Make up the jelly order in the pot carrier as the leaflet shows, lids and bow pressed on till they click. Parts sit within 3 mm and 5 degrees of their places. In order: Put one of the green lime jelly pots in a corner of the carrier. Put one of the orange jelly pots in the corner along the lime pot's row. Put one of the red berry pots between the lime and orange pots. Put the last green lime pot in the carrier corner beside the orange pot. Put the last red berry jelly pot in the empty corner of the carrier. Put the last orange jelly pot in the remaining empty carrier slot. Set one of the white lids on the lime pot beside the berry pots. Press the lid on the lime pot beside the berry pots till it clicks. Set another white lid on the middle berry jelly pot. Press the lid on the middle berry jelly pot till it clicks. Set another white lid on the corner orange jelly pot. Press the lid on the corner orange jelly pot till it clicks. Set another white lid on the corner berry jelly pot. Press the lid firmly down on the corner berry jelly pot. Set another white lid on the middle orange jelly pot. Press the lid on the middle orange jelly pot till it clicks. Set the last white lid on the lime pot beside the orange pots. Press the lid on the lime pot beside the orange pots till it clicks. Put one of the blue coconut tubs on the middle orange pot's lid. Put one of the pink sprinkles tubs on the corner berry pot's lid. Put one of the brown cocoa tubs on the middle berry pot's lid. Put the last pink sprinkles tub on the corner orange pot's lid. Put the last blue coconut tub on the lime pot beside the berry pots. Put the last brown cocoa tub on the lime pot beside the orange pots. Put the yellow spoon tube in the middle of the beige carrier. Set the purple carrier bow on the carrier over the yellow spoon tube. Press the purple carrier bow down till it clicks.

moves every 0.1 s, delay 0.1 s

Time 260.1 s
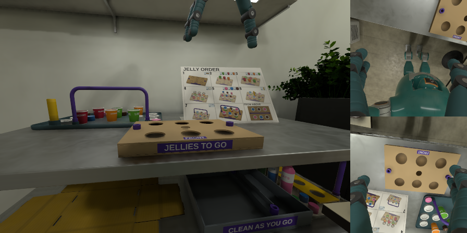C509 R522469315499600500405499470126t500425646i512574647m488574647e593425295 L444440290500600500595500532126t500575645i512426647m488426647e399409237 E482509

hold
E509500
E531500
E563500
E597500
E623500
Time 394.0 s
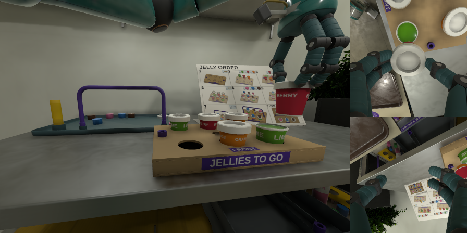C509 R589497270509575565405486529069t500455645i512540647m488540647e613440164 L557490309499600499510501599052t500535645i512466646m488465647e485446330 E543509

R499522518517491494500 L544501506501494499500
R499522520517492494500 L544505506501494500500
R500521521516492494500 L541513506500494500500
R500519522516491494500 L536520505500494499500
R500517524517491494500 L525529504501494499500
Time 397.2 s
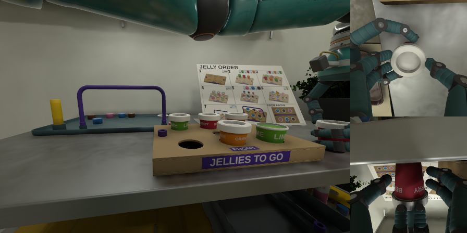C509 R587522312494528596400500494054t500464646i512536646m488536646e618483190 L586511313500600500492500600051t500535645i512467646m488466646e512458315 E543509

Rt500505500i500495500m500495500
Rt500505500i500495500m500495500
Rt500506500i500495500m500495500
Rt500502500i500495500m500501500
Rt500504499i500498500m500498500
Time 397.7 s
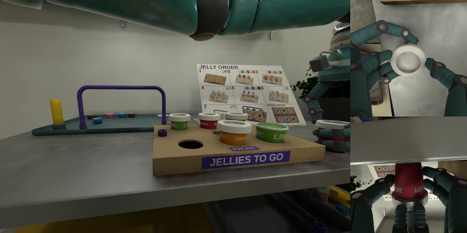C509 R587522312494528596400500494042t500471646i512529647m488531647e618483190 L586511313500600500492500600051t500535645i512467646m488466646e512458315 E543509

Rt500509497i500494498m500493498
Rt500515495i500490497m500487497
Rt500516495i500488497m500487497
Rm500487497
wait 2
L500502501
L500500501
L500499500
L500498500
hold
L500497500
R500501500
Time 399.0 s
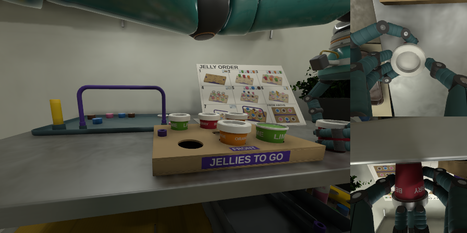C509 R587522312494528596400500494039t500472645i512528646m488530646e618483190 L586510313499600500492500600051t500535645i512467646m488466646e512457314 E543509

hold
hold
Rt500508498i500494499m500493499 L500500500
Rt500499500i500499500m500499500 L500502500
Rt500498500i500502500m500502500
R500500499t500498500i500503500m500503500 L500499500
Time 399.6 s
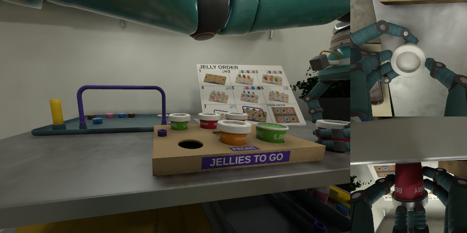C509 R587522312494528596400500494042t500471645i512529646m488530647e618483190 L586511313500600500492500600052t500535645i512467646m488466646e512457314 E543509

R501498490t500497500i500504500m500504500 L500491500
R502495480t500492500i500508500m500507500 L499481500
R502491469t500488500i500511500m500510500 L497470499
R502488463m500508500 L494464499
R502488463496502502500e502473470 L482464498
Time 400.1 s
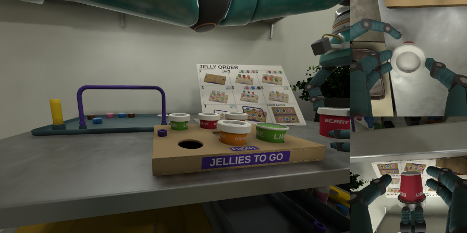C509 R588520302495528596400500494061t500461645i512538647m488539647e619480183 L585501313500600500492500600052t500535645i512467646m488466646e511454314 E543509

R501489466491505504500 L468469496
R500487470487507505500 L457480495
R501486473485508505500 L452490494
R502485474484508505500 L451497493
R501483475484508506500 L451499493
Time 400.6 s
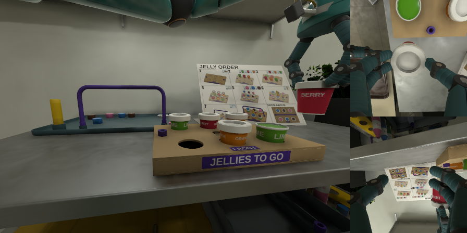C509 R589513285502546589400493506067t500458645i512542646m488542647e619461171 L565489311500600501492499600052t500535645i512467646m488466646e496446325 E543509

R501481476483509506500 L450500493
R501479478483509505500 L450500494
R500477480483509505500e494483497 L450500494e457496513
R501476481484509506500e491474496 L450500493e456495509
R502476481484508506500 L451500493
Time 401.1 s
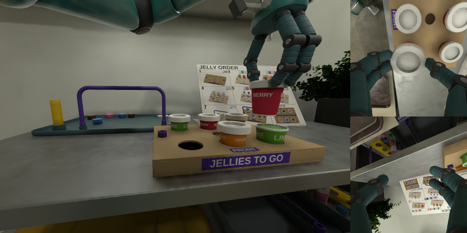C509 R589503272509570571404487525067t500457645i512542646m488542647e615446165 L538490307500600501492499600052t500535645i512467646m488466646e473446334 E543509

R501473481483509506500 L450501493
R500472483483509506500 L450498493
R501475484483508506500 L452501494
R502474483484508506500 L457507494
R502474483484509505500 L464514495
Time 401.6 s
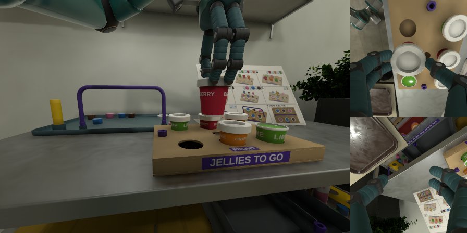C509 R590489262509589545411487544067t500457645i512542646m488542647e611434165 L512490303500600501492499600052t500535645i512467646m488466646e449444337 E543509

R502475484484509505500 L478519497
R502475484483509506500 L492520499
R502475484483509506500e494485513 L500513500
R502475484484508505500e493484512
R502476484485508505500 L500500500
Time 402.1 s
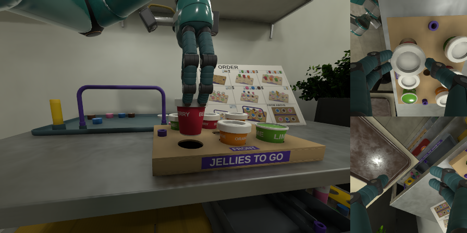C509 R591476252504599516421494561067t500457645i512542646m488542647e608427170 L504498302499600500492500600052t500535645i512467646m488466646e439446336 E543509

R502480485487508504500
R501488492492505502500
R500496498497501501500
hold
hold
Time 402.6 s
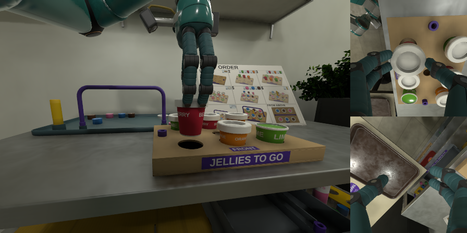C509 R591469247500600500426500568067t500457645i512542646m488542647e607423174 L504498302499600500492500600052t500535645i512467646m488466646e439446336 E543509

L500510500
L500519500
L500522500
L500519500
L500515499e499503501
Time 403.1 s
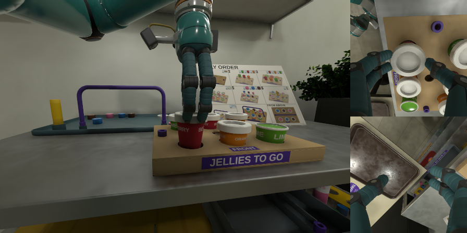C509 R591469247500600500426500568067t500457645i512542646m488542647e607423174 L504506302499600500492500600052t500535645i512467646m488466646e439449337 E543509

L499511499
L500506500
hold
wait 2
Lt500493499i500505500m500506500
Lt500501500i500501500m500501500
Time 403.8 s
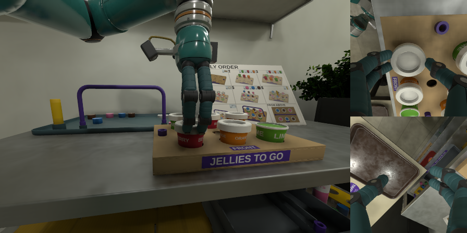C509 R592468247500600501426500568067t500457645i512542646m488542647e607423174 L504509302499600500492500600052t500535645i512466646m488465647e439450337 E543509

Lt500502500i500499500m500499500
Lt500503500i500497500m500497500
Lt500503500i500496500m500496500
Lt500505500i500494500m500494500
Lm500496500
Lt500503500
hold
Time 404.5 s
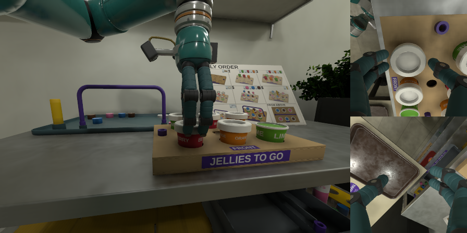C509 R592468247500600500426500568067t500457645i512542646m488542647e607423174 L504509302499600500492500600065t500542645i512459646m488459647e439450337 E543509

hold
L500493500
L500479501
L499466505500498500500
L498456510500495499500
L496455519501492499500
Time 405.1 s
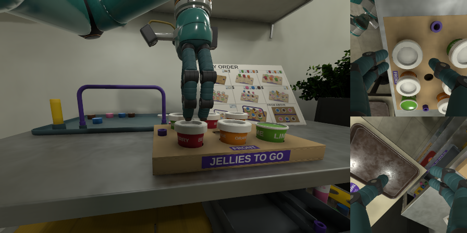C509 R592468247500600500426500568067t500457645i512542646m488542647e607423174 L504501303499600500491500600066t500542645i512459646m488459647e438447336 E543509

L494461530501492499500
R500500500 L492472540500492499500
L491483547500491499500e480497493
L490493551501491499500
L490500552502492499500
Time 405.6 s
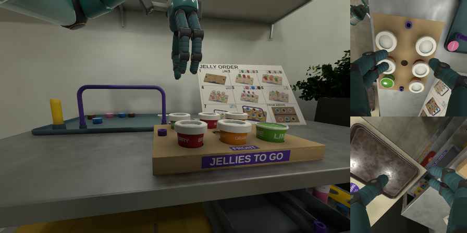C509 R592469247500600501426500568067t500457645i512542646m488542647e607423174 L500483320502600500476500597066t500542645i512459646m488459647e428443333 E543509

L489506552501492500500
L489509551501492500500
L490510551502491499500
L490511551502491499500
L490511551501491499500
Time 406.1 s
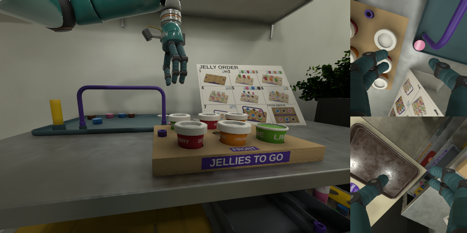C509 R592469247500600501426500568067t500457645i512542646m488542647e607423174 L495486348503600502461500592066t500542645i512459646m488459647e422446331 E543509

L490512551501492499500
L490512550502492499500
L490513550502492499500
L490514550502491499500e512504505
L490515549502491499500
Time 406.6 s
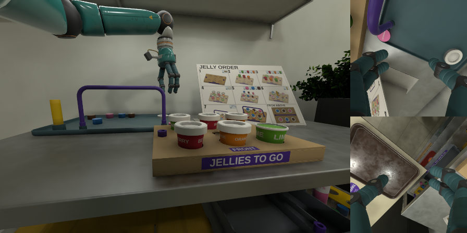C509 R591469247500600501426500568067t500457645i512542646m488542647e607423174 L489492375504600503447500585066t500542645i512459646m488459647e425450333 E543509

L490515549502492499500
L489518549501492499500
L490521547501492499500
L491524544502492499500
L492527537502492499500
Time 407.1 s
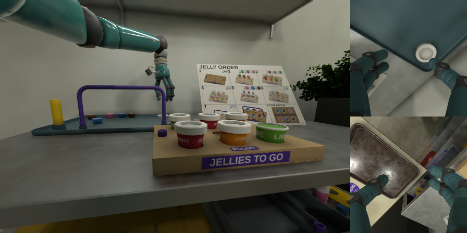C509 R592469247500600501426500568067t500457645i512542646m488542647e607423174 L482501402506600505434500575066t500542645i512459646m488459647e438454338 E543509

L495528526502493499500
L498523515501495500500
L500512506501498500500
hold
hold
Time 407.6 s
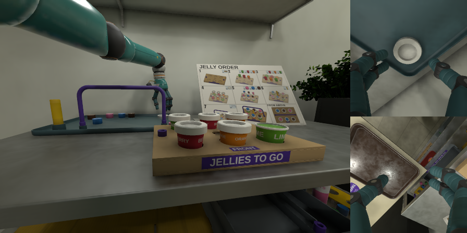C509 R592469247500600500426500568067t500457645i512542646m488542647e607423174 L479513414506600507427500568066t500542645i512459646m488459647e450461340 E543509

hold
L501511500
L501521500
L501522500
L501517500
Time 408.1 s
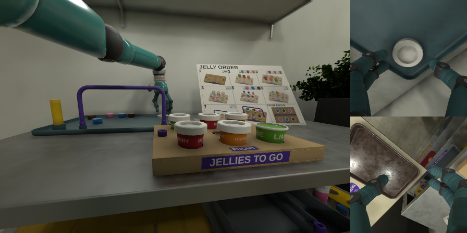C509 R592469247500600500426500568067t500457645i512542646m488542647e607423174 L480517414506600507427500568066t500542645i512459646m488459647e449463340 E543509

L501510500
hold
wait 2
Lt500495500i500505500m500505500
hold
Lt500495500i500505500m500505500
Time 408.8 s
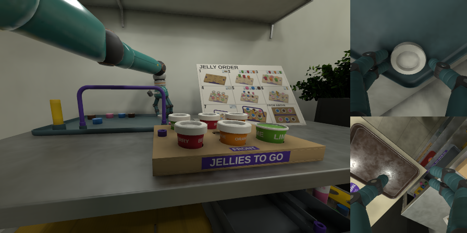C509 R592469247500600500426500568067t500457645i512542646m488542647e607423174 L480522414507600507427500568065t500541645i512460646m488460647e449465340 E543509

Lt500495500i500505500m500505500
Lt500495500i500505500m500505500
Lt500500501i500505500m500505500
Lt500498500i500501500m500502500
Lt500491498i500504499m500505499
Lt500485497i500507499m500508498
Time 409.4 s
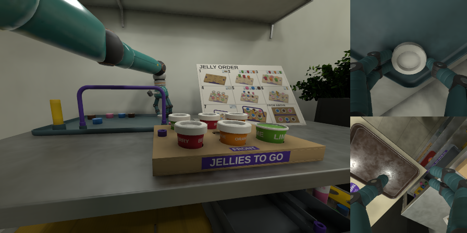C509 R592469247500600500426500568067t500457645i512542646m488542647e607423174 L480522414507600507427500568053t500536646i512466646m488466647e449465340 E543509

Lt500485497i500509499m500510498
L501493498t500486497i500511498m500511498
L503481495m500512498
L507472486
L514471473500502500500
L519476461500503500500
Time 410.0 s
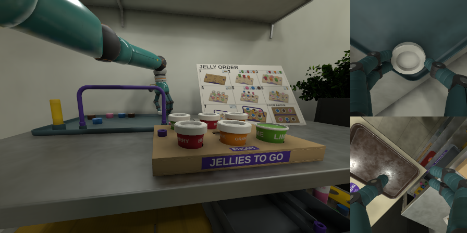C509 R592469247500600500426500568067t500457645i512542646m488542647e607423174 L482515411506600507427500568051t500534645i512467646m488466647e445461340 E543509

L523482455500504499500
L525487453499504499500
L525491452499503500500
L525494451499503500500e491491496
L525496451499504500500e495492497
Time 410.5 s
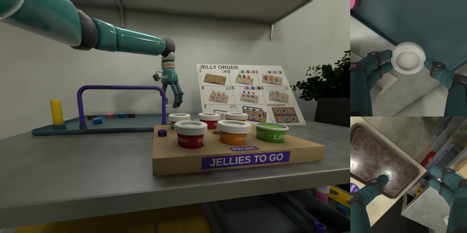C509 R592469247500600500426500568067t500457645i512542646m488542647e607423174 L494506388507599508431499573051t500534645i512467646m488466647e432455337 E543509

L526496451499504500500
L526496452499504499500
L527495452499504499500
L528495453499503500500
L529495453499503500500
